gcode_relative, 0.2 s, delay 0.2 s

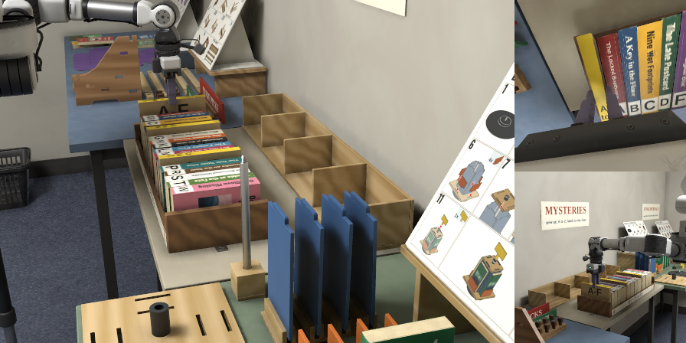R 619 263 142, 0 0 -100, -2 -100 0, 19. Base. Camera 355 -1510 630, 25 89 -37, 96 -28 -2

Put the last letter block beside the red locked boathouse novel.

G91 G1 X0.0 Y0.2 Z-3.8 A0.0 B0.0 C0.0 S34.5
